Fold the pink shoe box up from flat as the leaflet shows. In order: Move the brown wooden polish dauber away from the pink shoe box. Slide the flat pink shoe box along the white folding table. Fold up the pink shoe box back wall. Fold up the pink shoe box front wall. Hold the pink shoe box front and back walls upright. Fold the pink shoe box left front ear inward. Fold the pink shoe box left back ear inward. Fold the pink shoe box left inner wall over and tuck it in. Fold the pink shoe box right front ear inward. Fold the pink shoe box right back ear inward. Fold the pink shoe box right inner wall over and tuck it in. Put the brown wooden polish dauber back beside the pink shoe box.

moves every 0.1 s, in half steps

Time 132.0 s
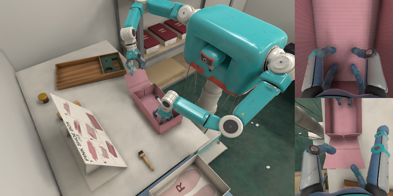C549 R483687471521591465406529519057t500465615i591500613m500535615r406500610e492625558 L519725409487597518524485596054t500534623i534500623m500467623r466500623e587672360

Rt500466509i483500510m500532509r520500513
Ri485500508m500528503r518500510
Rt500481499m500518499
Rm500508499r505500502
Rt500496499
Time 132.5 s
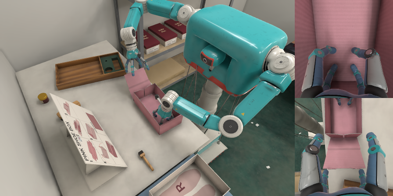C549 R483687471521591465406529519126t500429623i573500623m500572623r427500623e492625558 L519725409487597518524485596054t500534623i534500623m500467623r466500623e587672360

hold
R488504516496500498500t500511500i491500500m500491500r509500500
R469512549488500492500t500513500i488500500m500488500r513500500
R456520569480498486500t500511500i489500500m500489500r512500500
R454528573478498487500t500507499i490500499m500490499r511500499 Lm500488501
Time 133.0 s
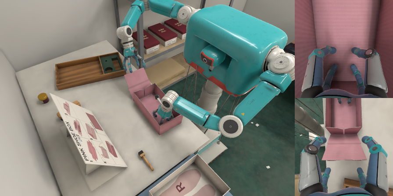C549 R478689480526586457408536515109t500440623i562500624m500562624r439500623e497623564 L519725409487597518524485596054t500534623i534500623m500466623r466500623e587672360

R458540565478500489500t500505500i496500500m500496500r505500500 Lr485500502
R461554557480500488500t500504500i496500500m500496500r504500500
R473566541482498488500t500498501i494500501m500494501r507500501e502554498 Lm500489502
R488578516482498488500t500509501i476500499m500476499r524500499e498564490 Lr485500503
R506568490486500492500t500502500i499500500m500499500r499500500e498564486 Lm500490502
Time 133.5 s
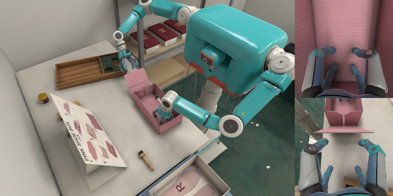C549 R470705493536572441413548506090t500445624i549500624m500549624r453500624e499634566 L519725409487597518524485596055t500534623i534500623m500465623r466500623e587672360

R519540468492500494500t500512499i487500499m500487499r511500499e498542488
R527502453t500497499i511500499m500511499r489500500
R535468441498500498500m500509499
R538450435498500498500 Lm500490503
R542448429
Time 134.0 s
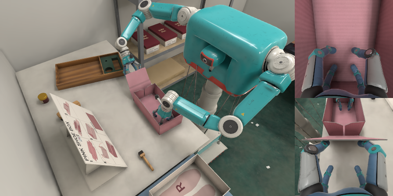C549 R478704479538568438414552504093t500447623i552500623m500553623r448500624e498637564 L519725409487597518524485596055t500534623i534500623m500465623r466500623e587672360

R546456423 Lr486500503
R550468417502500502500 Lm500491502
R546484425504500504500 Lr486500503
R538496435508500506500
R531510447512500506500
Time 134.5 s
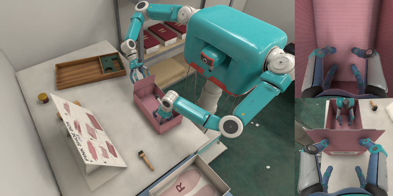C549 R491698459536572441413549506095t500446623i554500623m500554623r447500623e492638556 L519725409486597518523486596055t500534623i534500623m500466623r466500623e587672360

R527520453514500508500
R519520468510500508500
R510508484
R502502496502500500500i500500501
hold
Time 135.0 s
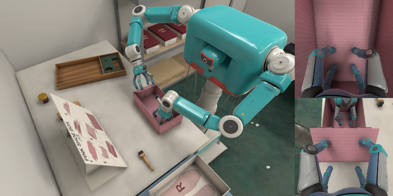C549 R495701452533577446411544509095t500446623i554500623m500554623r447500623e488640549 L519725409486597518524486596055t500534623i534500623m500466623r466500623e587672360

hold
Lm500492503r486500504
hold
R504514492510500506500
R510532484520500512500 Lm500492502r486500503
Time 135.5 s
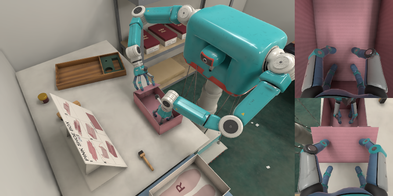C549 R496704451530581450409541512095t500446623i555500624m500554623r446500623e488641548 L519725409487597518524486596054t500534623i534500623m500466624r466500624e587672360

R510540484524500513500i499500500
R504542492522500513500
R498540500522500513500e487508464 Lm500492501
R496538504522500513500i498500499
R494536506526500515500 Lr486500502
